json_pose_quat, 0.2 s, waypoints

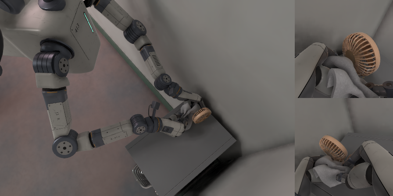R 509 -210 56, 43 67 -60, 85 -53 1, 0, tips 15 36 125, 16 55 126, 6 45 63, -10 43 56, -22 42 51. L 568 -191 16, 34 -69 -63, -92 -39 -7, 22, tips 14 -21 124, 15 -72 126, 6 -45 63, -10 -43 56, -22 -41 51. Camera 440 -467 855, -12 38 -92, 99 13 -7
{"right": {"position": [0.509, -0.210, 0.056], "rotation": [0.214, -0.783, -0.435, -0.391], "gripper": 0.000, "thumb": [0.015, 0.036, 0.125], "index": [0.016, 0.055, 0.126], "middle": [0.006, 0.045, 0.063], "ring": [-0.010, 0.043, 0.056], "little": [-0.022, 0.042, 0.051]}, "left": {"position": [0.568, -0.191, 0.016], "rotation": [0.208, 0.744, -0.513, 0.374], "gripper": 0.022, "thumb": [0.014, -0.021, 0.124], "index": [0.015, -0.072, 0.126], "middle": [0.006, -0.045, 0.063], "ring": [-0.010, -0.043, 0.056], "little": [-0.022, -0.041, 0.051]}}

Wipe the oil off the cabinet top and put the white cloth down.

{"right": {"position": [0.509, -0.209, 0.051], "rotation": [0.214, -0.785, -0.435, -0.386], "thumb": [0.020, 0.079, 0.102], "index": [0.025, 0.013, 0.100], "ring": [-0.011, 0.043, 0.056], "little": [-0.021, 0.041, 0.052]}, "left": {"position": [0.567, -0.192, 0.016], "rotation": [0.212, 0.747, -0.508, 0.373], "gripper": 0.007, "thumb": [0.018, -0.056, 0.113], "index": [0.020, -0.039, 0.113], "ring": [-0.011, -0.043, 0.055], "little": [-0.021, -0.041, 0.052]}}
